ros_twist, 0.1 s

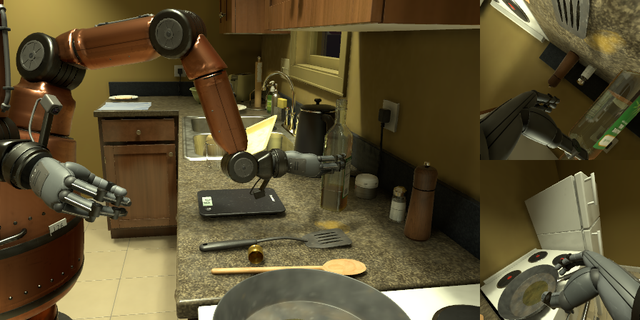R 521 -26 228, 53 73 -43, 81 -58 2, 41, tips 13 13 104, 20 66 105, 5 67 105, -8 34 55. L 552 524 154, 0 100 0, -100 0 2, 81, tips 13 10 103, 18 -90 104, 3 -90 105, -11 -90 102. Camera 948 -330 434, -57 77 -29, 80 60 1

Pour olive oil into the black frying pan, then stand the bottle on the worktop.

right_twist: {linear: {x: 0.000, y: 0.000, z: 0.000}, angular: {x: 0.00, y: 0.00, z: 0.00}}
right_gripper: {position: 0.041}
right_thumb: {thumb_x: 0.000, thumb_y: 0.000, thumb_z: 0.000}
right_index: {index_x: 0.000, index_y: 0.000, index_z: 0.000}
right_middle: {middle_x: 0.000, middle_y: 0.000, middle_z: 0.000}
right_ring: {ring_x: 0.000, ring_y: 0.000, ring_z: 0.000}
left_twist: {linear: {x: 0.005, y: -0.103, z: 0.162}, angular: {x: 0.00, y: 0.00, z: 0.00}}
left_gripper: {position: 0.081}
left_thumb: {thumb_x: 0.000, thumb_y: 0.000, thumb_z: 0.000}
left_index: {index_x: 0.000, index_y: 0.000, index_z: 0.000}
left_middle: {middle_x: 0.000, middle_y: 0.000, middle_z: 0.000}
left_ring: {ring_x: 0.000, ring_y: 0.000, ring_z: 0.000}
